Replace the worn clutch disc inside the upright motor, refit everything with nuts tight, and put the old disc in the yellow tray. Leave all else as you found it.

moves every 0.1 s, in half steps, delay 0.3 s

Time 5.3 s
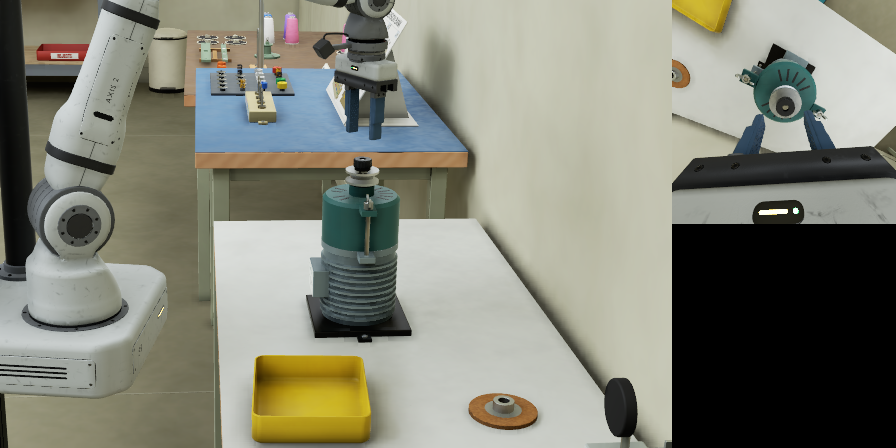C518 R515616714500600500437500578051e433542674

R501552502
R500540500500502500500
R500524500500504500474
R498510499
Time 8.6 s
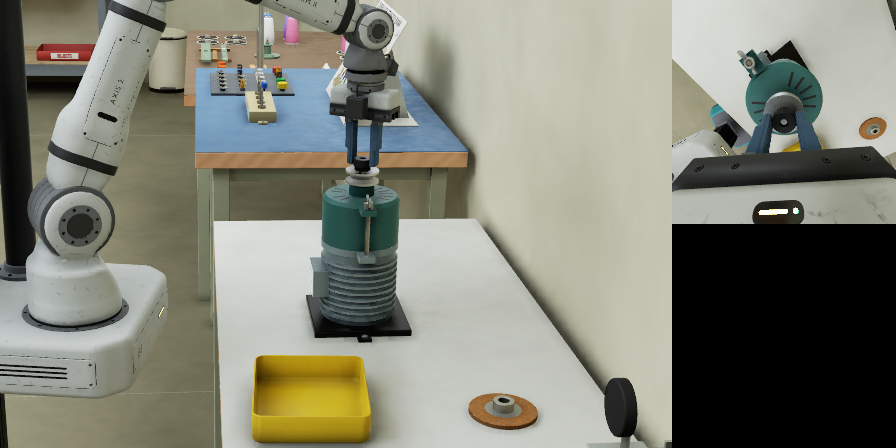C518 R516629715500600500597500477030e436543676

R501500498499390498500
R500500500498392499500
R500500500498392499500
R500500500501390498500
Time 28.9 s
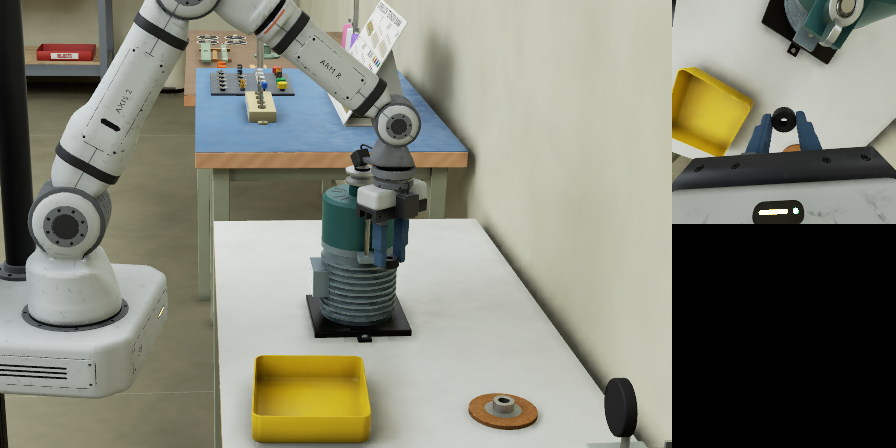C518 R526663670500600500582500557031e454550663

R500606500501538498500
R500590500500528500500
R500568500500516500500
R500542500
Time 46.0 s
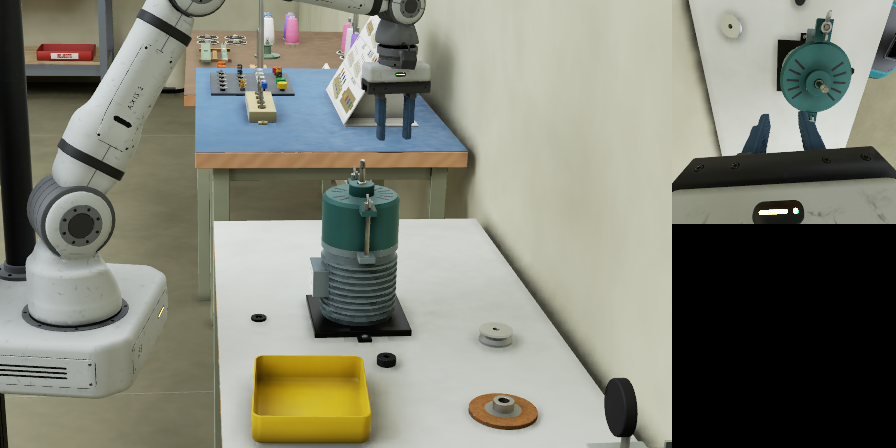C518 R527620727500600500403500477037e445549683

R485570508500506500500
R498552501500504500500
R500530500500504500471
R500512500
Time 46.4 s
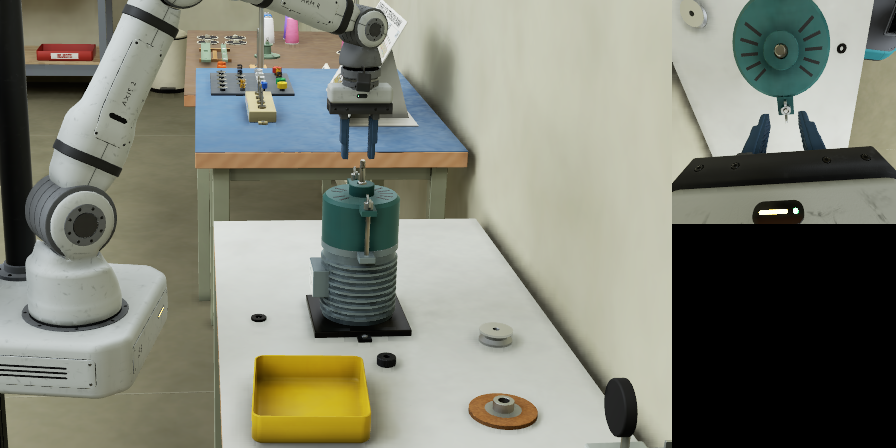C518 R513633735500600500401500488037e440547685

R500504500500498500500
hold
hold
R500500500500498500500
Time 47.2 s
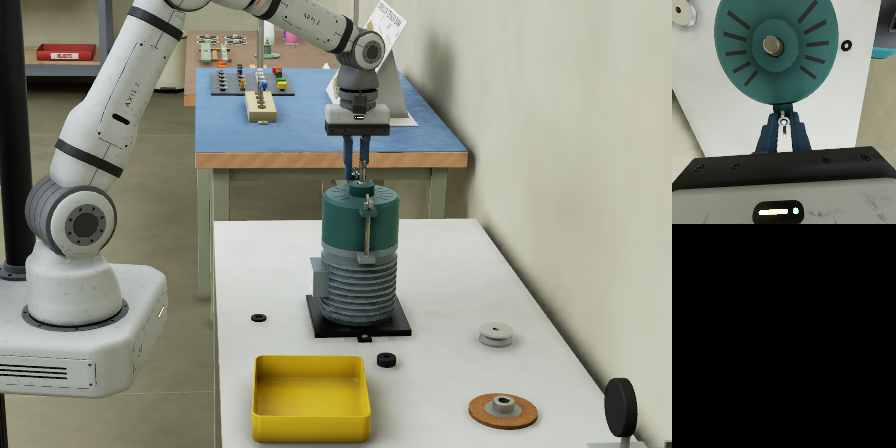C518 R513641736500600500401500489015e442548687

R500498500500408500500
R500498500500386500500
R500498500500384500500
R500498500500384500500
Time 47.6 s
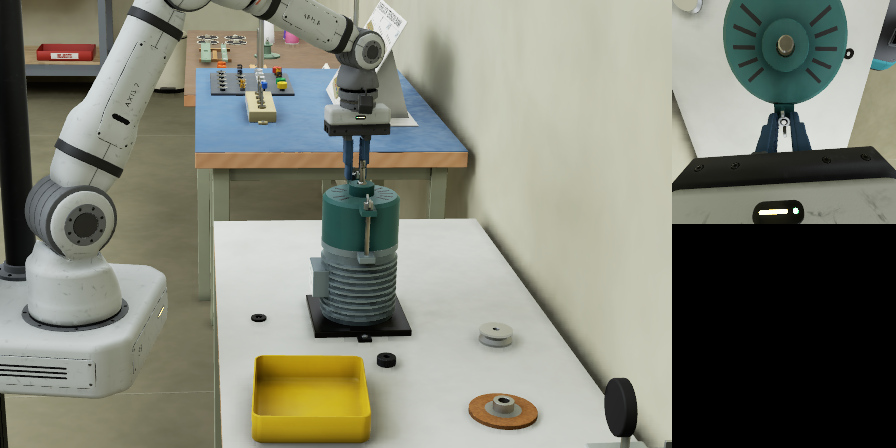C518 R513641736500600500405500468015e442548687

R500498500500384500500
R500498500500384500500
R500498500500384500500
R500498500500384500500
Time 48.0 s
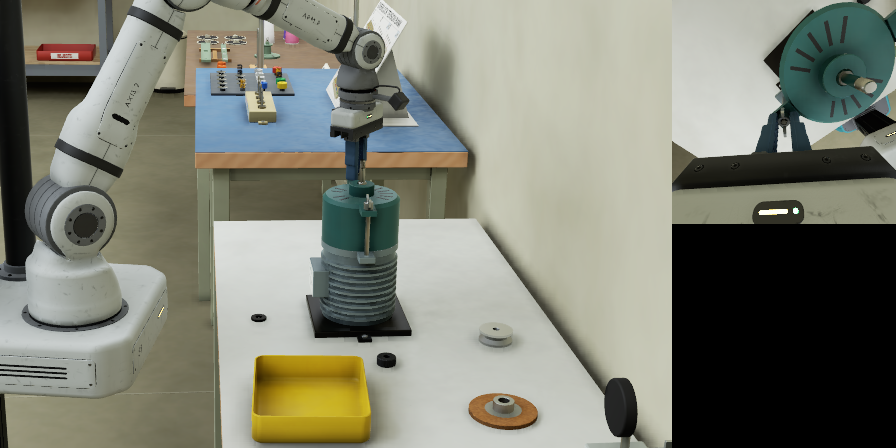C518 R513641736500600500459500409015e442548687

R500498500500384500500
R500498500500384500500
R500498500500382500500
R500498500500382500500
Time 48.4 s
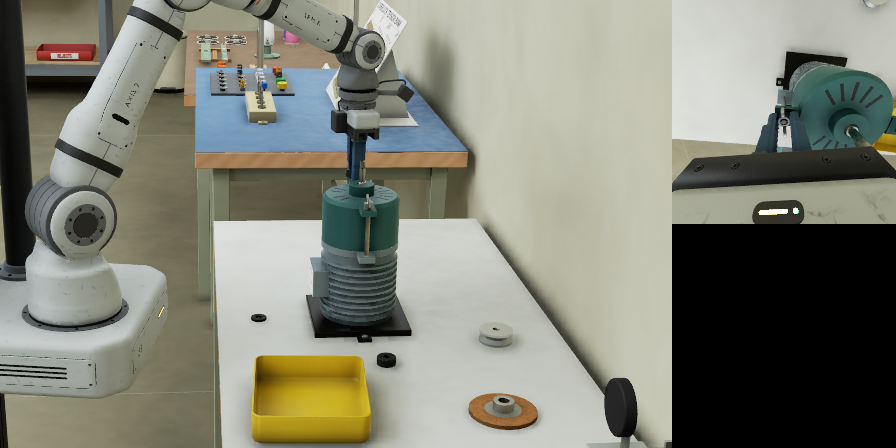C518 R513641736500600500549500413015e442548687

R500498500500384500500
R500498500501384498500
R500498500501384498500
R500498500500384500500
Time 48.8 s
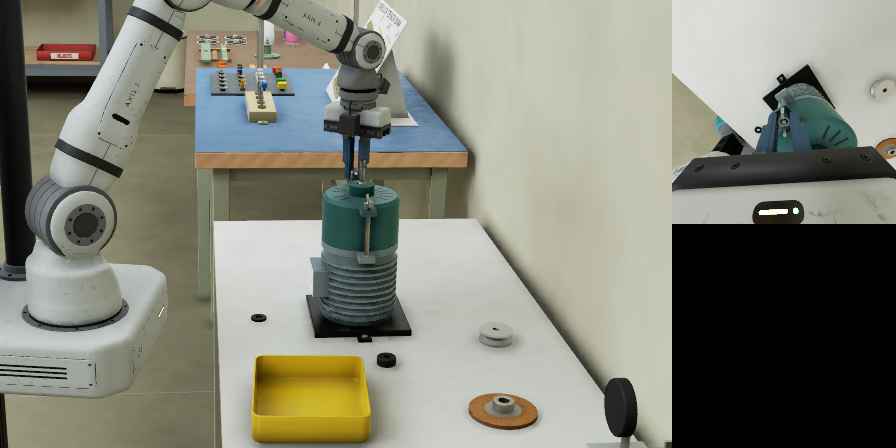C518 R513641736500600500595500467015e442548687

R500498500500384500500
R500498500500384500500
R500498500500384500500
R500498500501384498500
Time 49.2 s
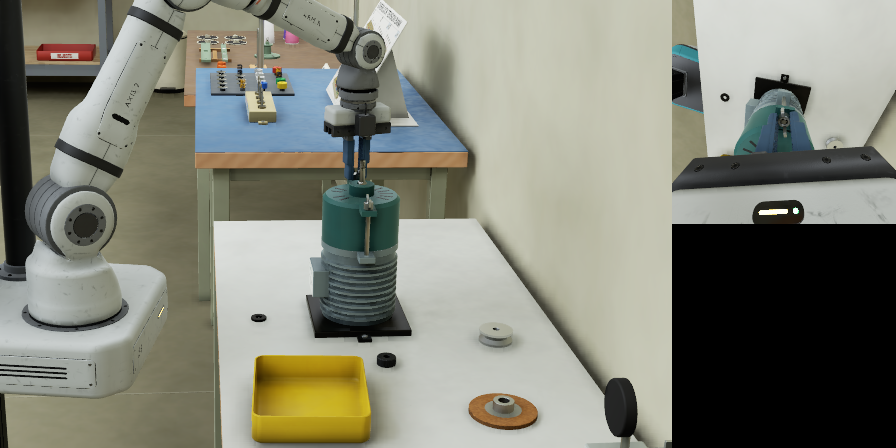C518 R513641736500600500588500547015e442548687

R500498500501384498500
R500498500500384500500
R500498500500390500528
R500498500500430500500
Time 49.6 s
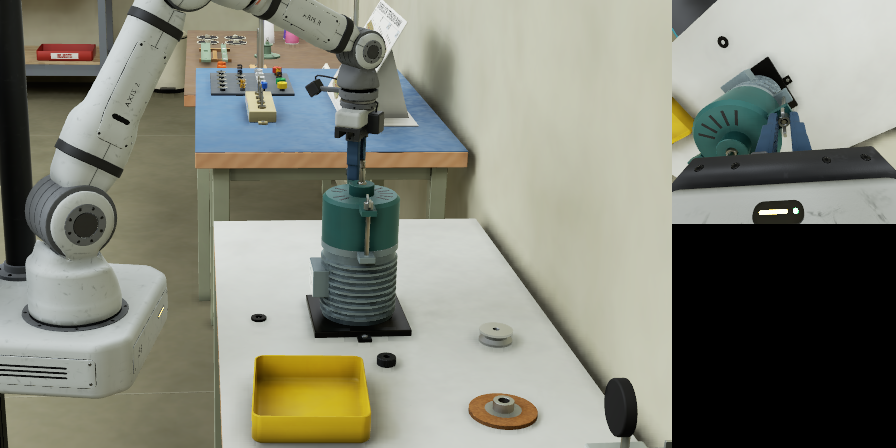C518 R513641736500600500525500597015e442548687

R500500500500472500500
hold
hold
hold
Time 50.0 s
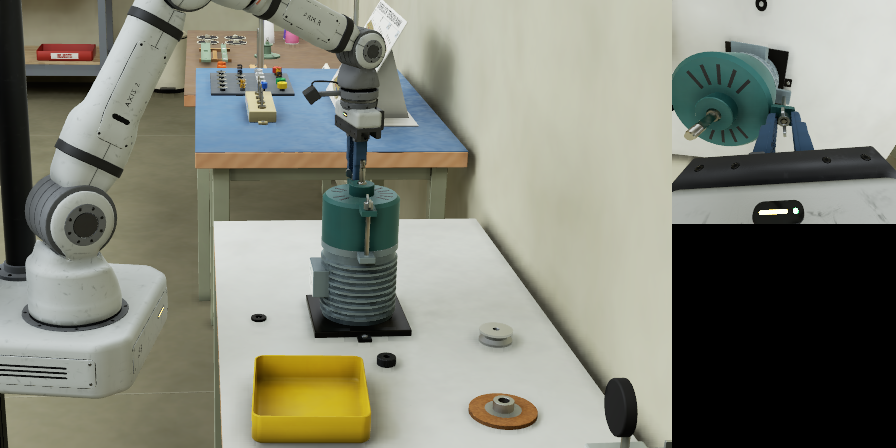C518 R513641736500600500464500593023e442548687

R498498499500508500500
R500498500500546500500
R500500500500588500500
R500500500500612500500
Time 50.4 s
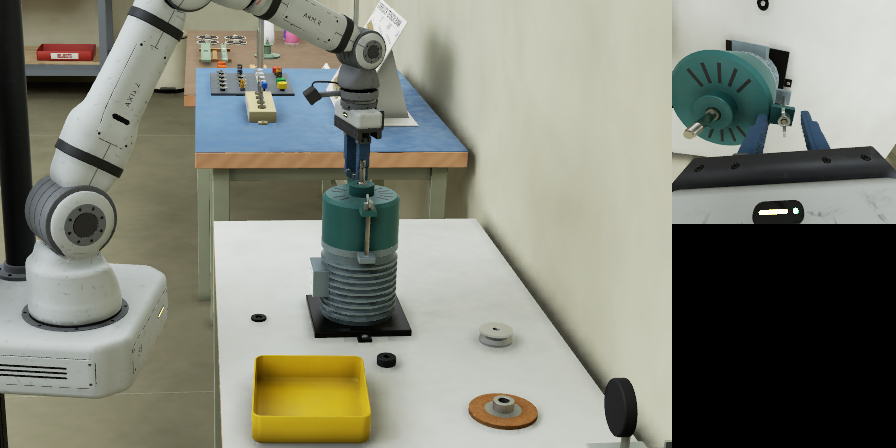C518 R513641736500600500463500593043e442548687

R500500500500616500500
R500498500500616500500
R500500500500616500500
R500500500500616500500
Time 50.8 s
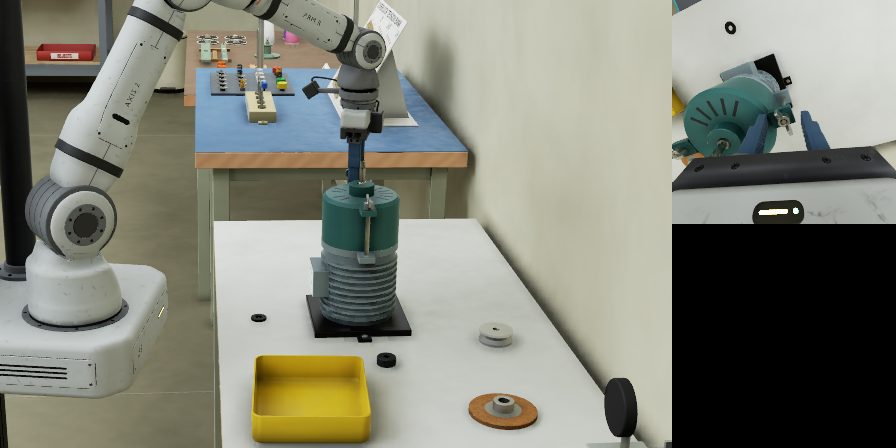C518 R513641736500600500524500597043e442548687

R498500499500618500500
R500500500500618500500
R500500500500616500500
R500500500500616500500
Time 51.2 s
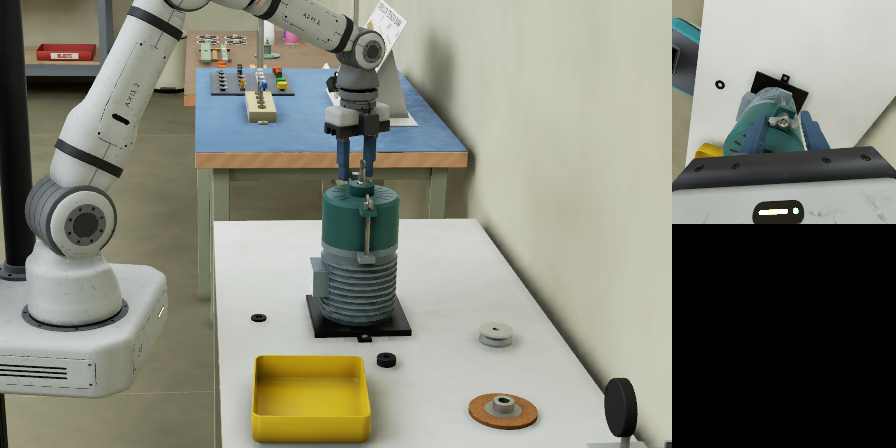C518 R513641736500600500588500548043e442548687

R500498500500616500500
R500498500502616501500
R500500500502616501500
R498500499500618500500
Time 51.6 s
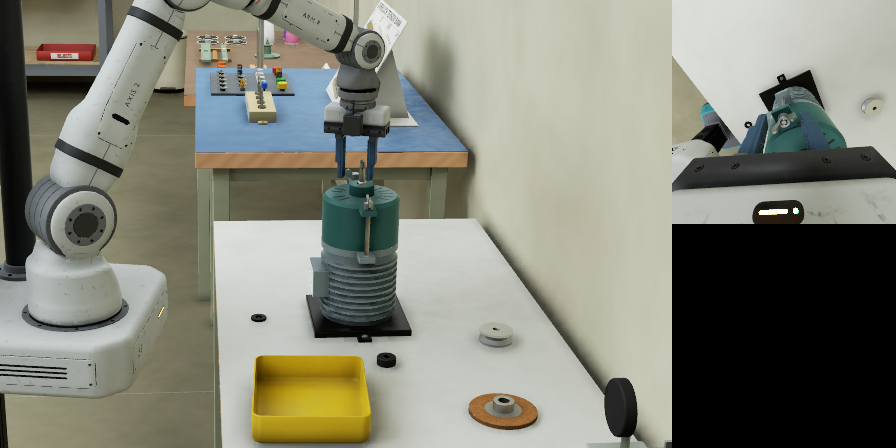C518 R513641736500600500590499457043e442548687

R500500500499616502500
R500500500500616500500
R500500500500616500500
R498498499502616501500
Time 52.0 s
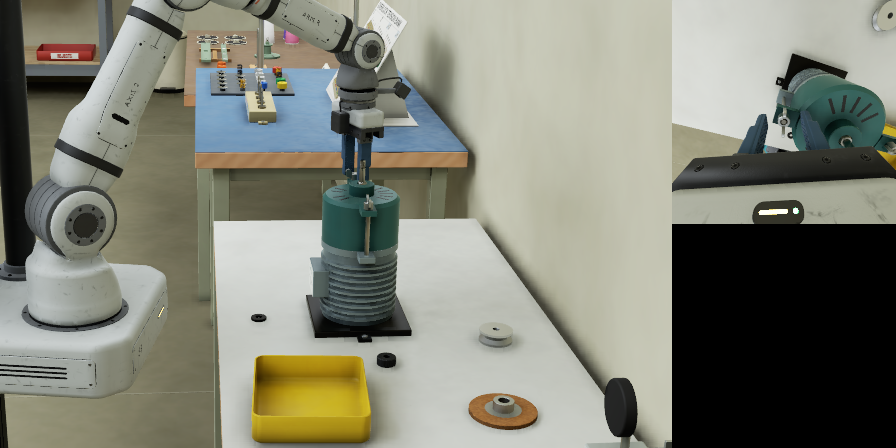C518 R513641736500600500539500408043e442548687

R500498500502616501500
R501500498500618500500
R500500500500618500500
R499500502500616500500
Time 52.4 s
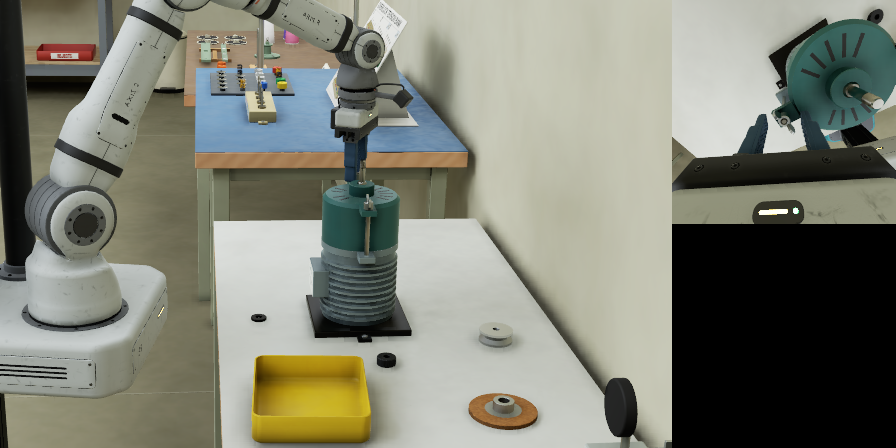C518 R513641736500600500458500409043e442548687

R500500500500616500500
R500500500500616500500
R500500500502616501500
R500498500502614501500
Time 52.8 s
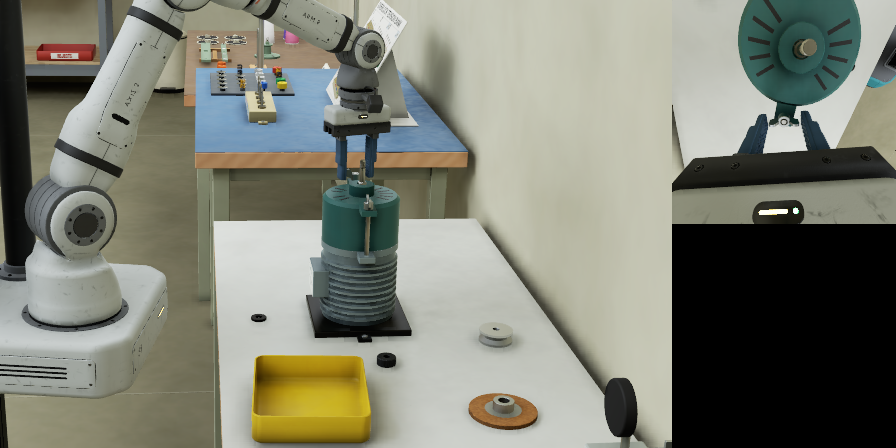C518 R513641736500600500405500470043e442548687

R500500500500606500464
R500500500500570500500
R500500500500530500500
hold
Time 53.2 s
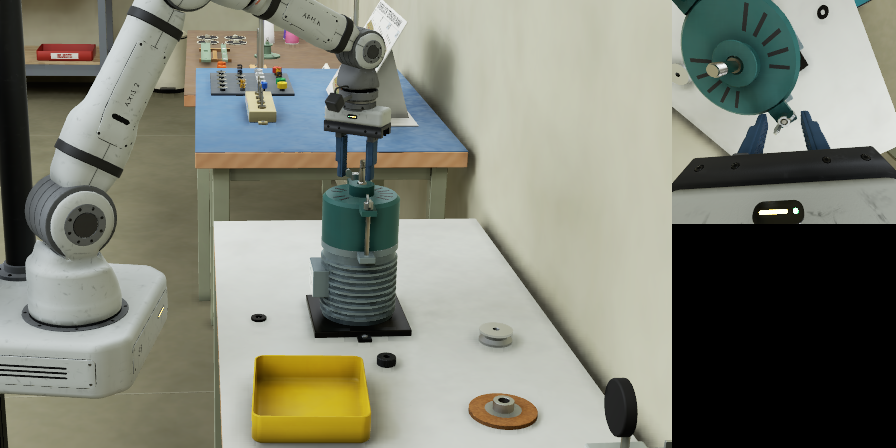C518 R513641736500600500413500549043e442548687

hold
R498500499500500500500
hold
hold
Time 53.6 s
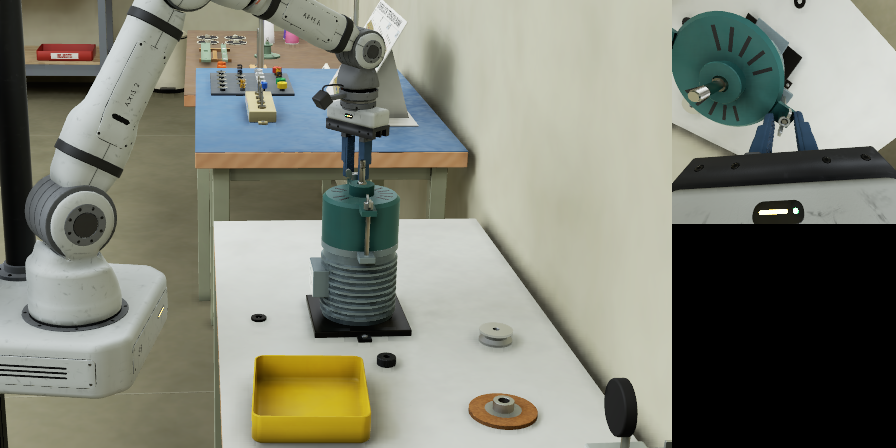C518 R513641736500600500426500567021e442548687

hold
R500500500500454500500
R500500500500408500500
R500500500500386500500
R500500500498384499500
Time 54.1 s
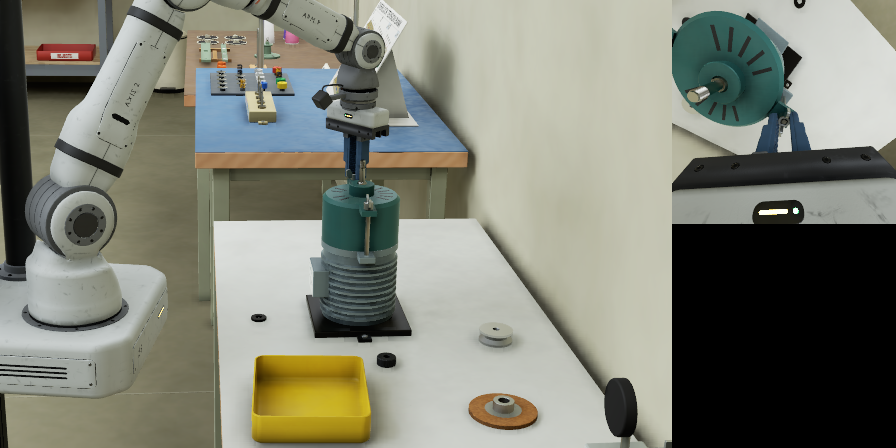C518 R513641736500600500426500567014e442548687

R500500500498382499500
R500500500500382500500
R500500500500384500500
R500500500500384500500
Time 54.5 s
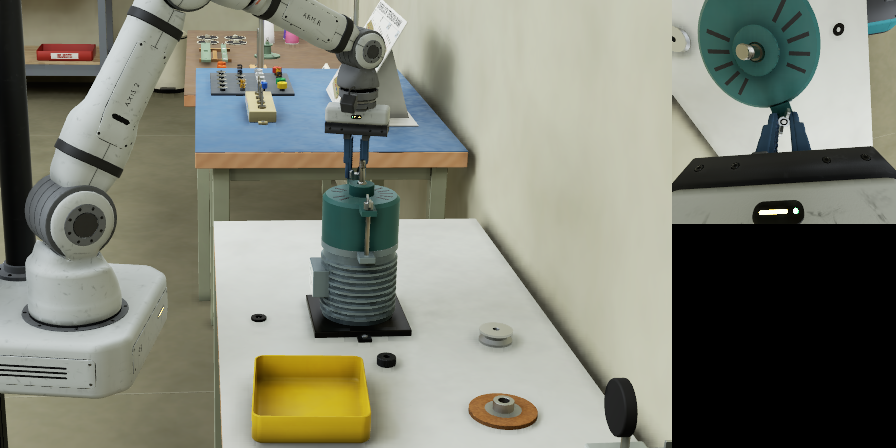C518 R513641736500600500400500502014e442548687

R500500500500384500500
R500500500500384500500
R500500500500384500500
R500500500500382500500
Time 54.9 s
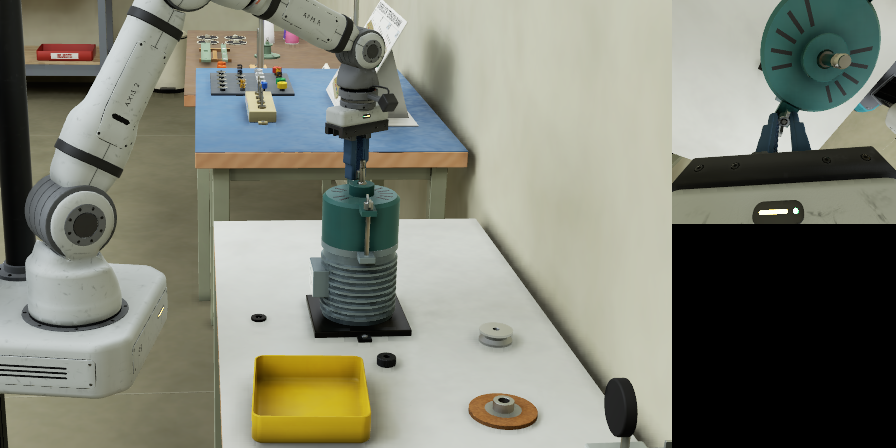C518 R513641736500600500432500427014e442548687

R500500500500382500500
R500500500500384500500
R500500500500384500500
R500500500500384500500
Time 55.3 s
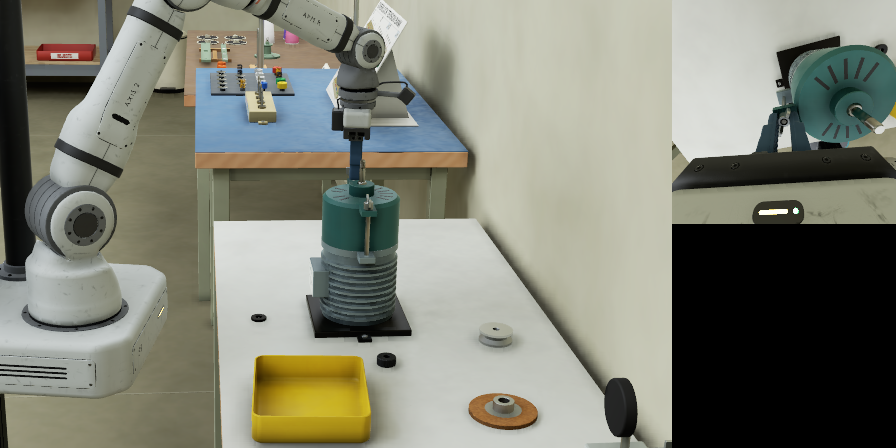C518 R513641736500600500508500400014e442548687

R500500500500384500500
R500500500500384500500
R500500500500382500500
R500500500500382500500
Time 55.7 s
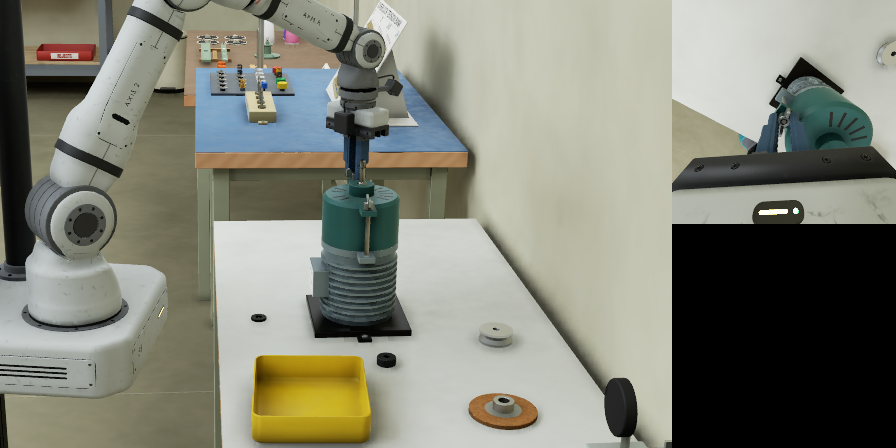C518 R513641736500600500585500447014e442548687

R500500500500384500500
R500500500500384500500
R500500500500384500500
R500500500500384500500
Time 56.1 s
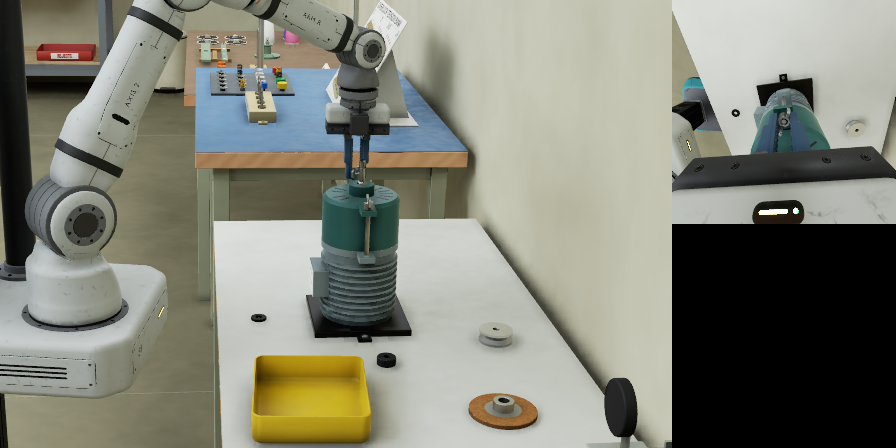C518 R513641736500600500598500517014e442548687

R500500500500382500500
R500500500500382500500
R500500500500384500500
R500500500500392500529
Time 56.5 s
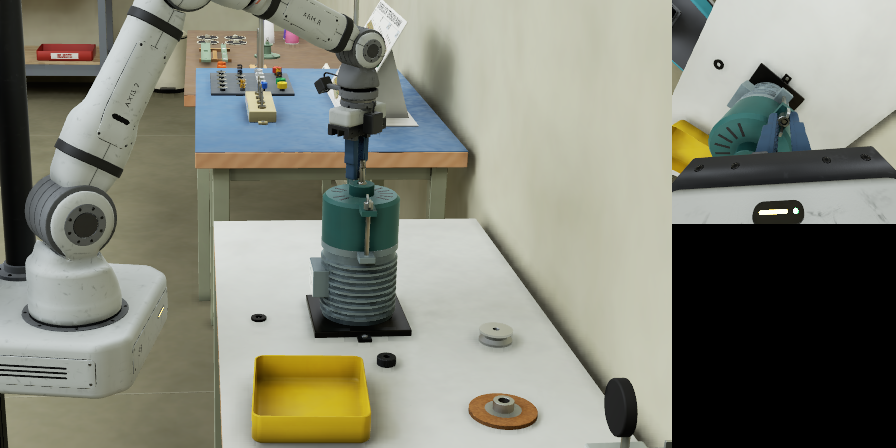C518 R513641736500600500554500584014e442548687

R500500500500430500500
R500500500500472500500
hold
hold
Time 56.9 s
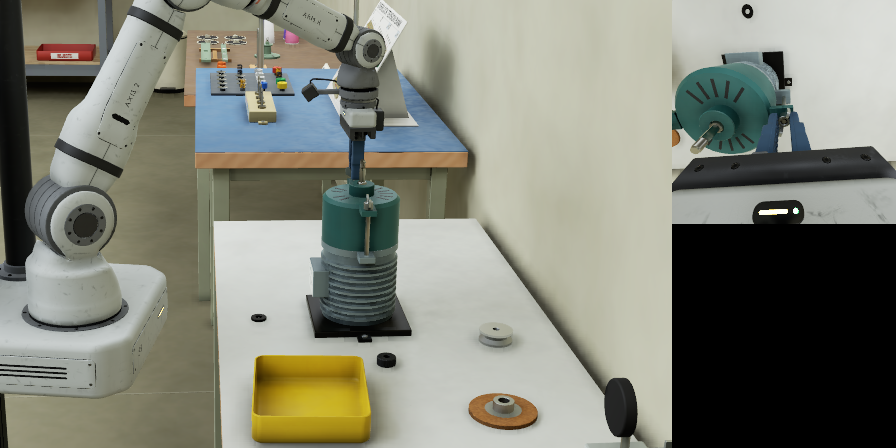C518 R513641736500600500476500597015e442548687

hold
R500498500500508500500
R500498500500546500500
R500500500500588500500
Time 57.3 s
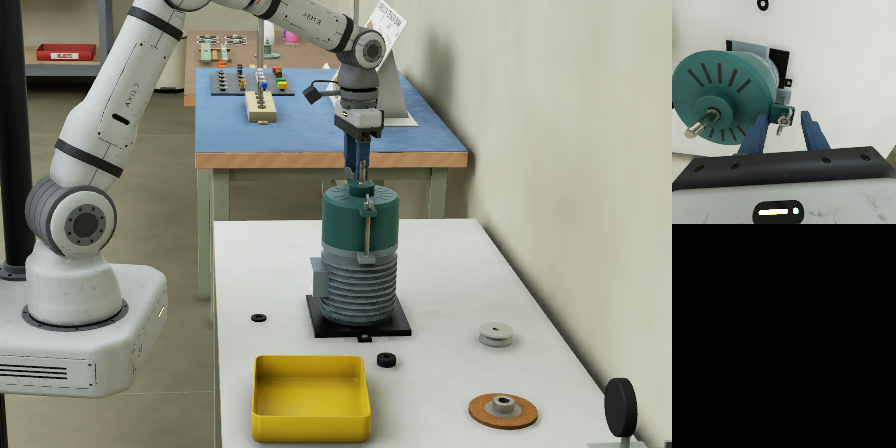C518 R513641736500600500464500593043e442548687

R498500499500612500500
R498500499500616500500
R500498500500616500500
R500500500500616500500
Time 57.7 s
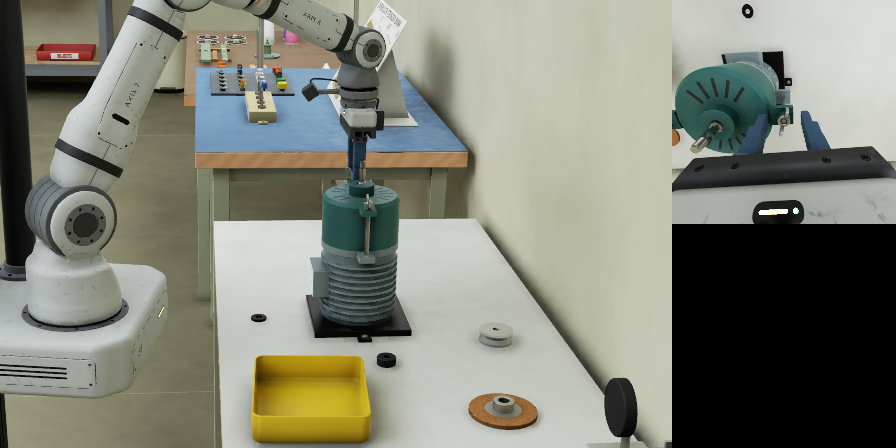C518 R513641736500600500494500600043e442548687

R500500500500616500500
R500500500500616500500
R500500500500616500500
R500500500500616500500
